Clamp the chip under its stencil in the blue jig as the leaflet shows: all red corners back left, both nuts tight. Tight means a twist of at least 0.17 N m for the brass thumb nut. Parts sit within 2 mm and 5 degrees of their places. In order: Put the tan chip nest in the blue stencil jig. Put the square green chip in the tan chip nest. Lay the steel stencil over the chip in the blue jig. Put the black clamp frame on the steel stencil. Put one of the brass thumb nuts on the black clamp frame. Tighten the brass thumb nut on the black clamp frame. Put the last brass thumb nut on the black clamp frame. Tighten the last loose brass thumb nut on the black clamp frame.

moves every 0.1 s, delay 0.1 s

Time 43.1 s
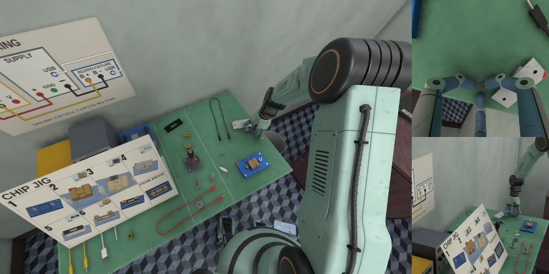C560 R560675359491600503462494592018t500483631i515508633m485509632e560543307

Ri495498500m503498501
Rt500502502i495497500m503498501
Rt500498501i499499499m500500501
R499504500t500500499i496498497m502499499
Rt500501498i495497495m504498497
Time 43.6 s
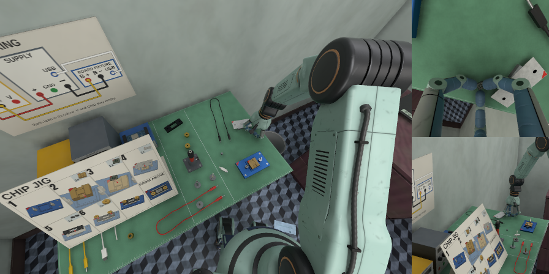C560 R560675359490600503462494592013t500485632i512506634m487507632e561543307

Rt500502499i495498496
R500503499t500502500i495498497
R501499496
R503496493
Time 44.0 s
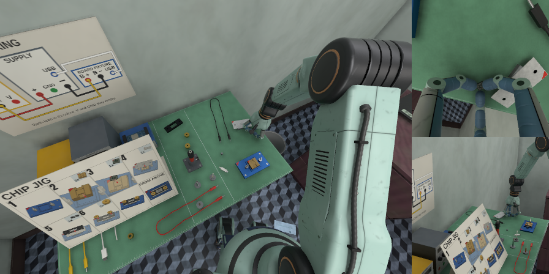C560 R560675359490599503462493592013t500485631i512506633m487507631e561543307

R505496490
R507498487
R507503488
R505506492
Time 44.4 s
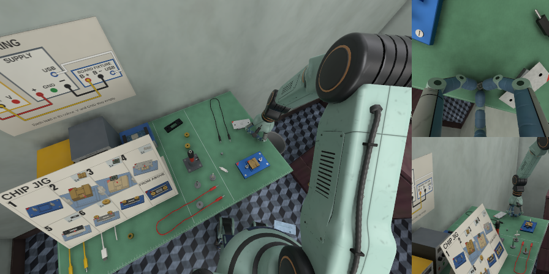C560 R562674354490599503462493592013t500485632i512506633m487507632e562540305

R502505496
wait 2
R500502499t500501500i497498498m502499499
Rt500499500i500499500m500499500
Rt500498500i502501500m498501500
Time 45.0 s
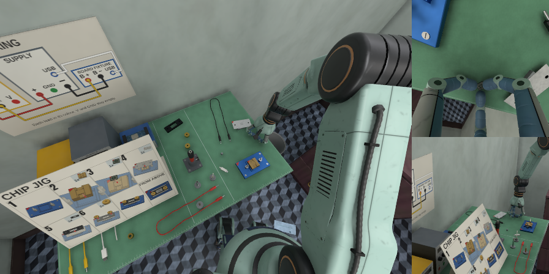C560 R563675353490599503462493592013t500485631i512507633m487508632e563540304

R500502499t500495500i504502500m496502500
Ri505503500
Rt500496501m496502501
Rt500497501m496502501
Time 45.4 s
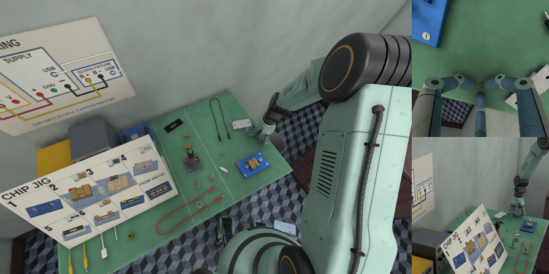C560 R563675352490599503462494592019t500482630i515509633m485509631e563540304

Rt500497501
Rt500497502m496502502
R500500500t500497502
R500499500t500497502
R500497500t500497502
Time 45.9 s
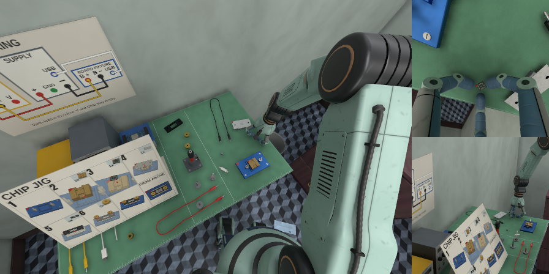C560 R563675352490599503462494592024t500480631i517510633m482511631e563540304

R500493500500502500500
R499488500499505499500t500501500i502501500m501499500
R499487500498511498500t500502500
R499490501497520497500
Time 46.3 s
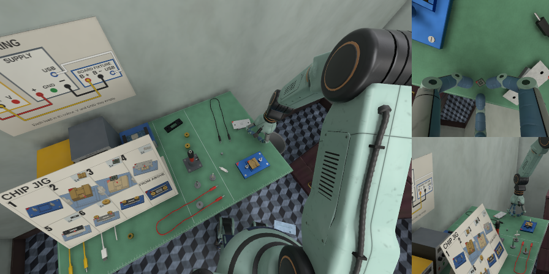C560 R563671352491600503468495594027t500478632i518510633m481511632e562538303

R499494501497527497500
R499496502497529496500
R499496502498526496500
R499497501498521497500
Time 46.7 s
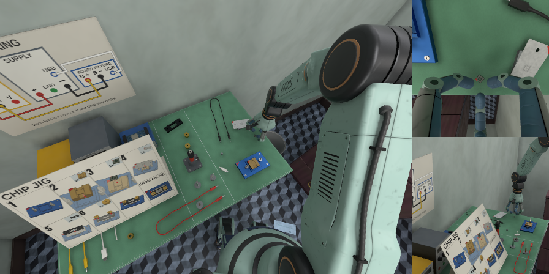C560 R563668353497600501506499600026t500479632i519511633m482510632e560536302

R499498500499515498500
R500499500
hold
hold
